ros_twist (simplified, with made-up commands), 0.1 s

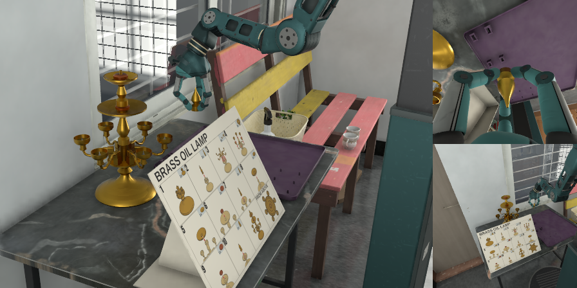R 512 7 185, -8 -1 -100, -66 -75 6, 21, tips 0 -18 150, 17 10 151, -16 9 151. Base. Camera -355 1245 718, 49 -77 -40, -84 -55 3

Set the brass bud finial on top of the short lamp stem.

twist: {linear: {x: 0.034, y: 0.224, z: 0.194}, angular: {x: 0.05, y: 0.02, z: 1.42}}
gripper: {position: 0.019}
thumb: {thumb_x: 0.000, thumb_y: 0.000, thumb_z: 0.000}
index: {index_x: 0.000, index_y: 0.000, index_z: 0.000}
middle: {middle_x: 0.000, middle_y: 0.000, middle_z: 0.000}
cmd_vel: {linear: {x: 0.000, y: 0.000}, angular: {z: 0.00}}
